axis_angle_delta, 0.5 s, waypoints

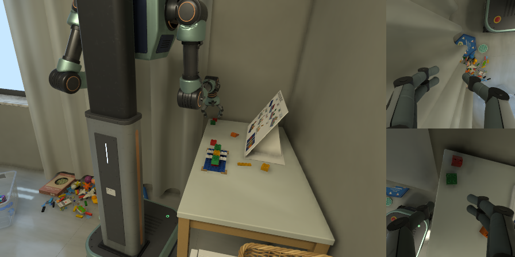R 494 -244 87, 37 -1 -93, 37 -91 15, 62, tips 0 -40 146, 12 39 146, -12 39 147. L 333 278 134, 34 9 -94, -94 13 -33, 43, tips 0 31 145, 12 -30 147, -12 -30 147. Base. Camera -802 -574 569, 87 30 -40, 35 -93 6

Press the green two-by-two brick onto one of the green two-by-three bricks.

right position: 3.1 0.5 -0.3; rotation: 0.05 0.99 -0.14 7.0; gripper: 6.1; thumb: 0.0 0.1 0.0; index: 0.0 0.0 0.1; middle: 0.0 0.0 0.0
left position: -0.1 0.0 0.0; thumb: 0.0 0.0 0.0; index: 0.0 0.0 0.0; middle: 0.0 0.0 0.0
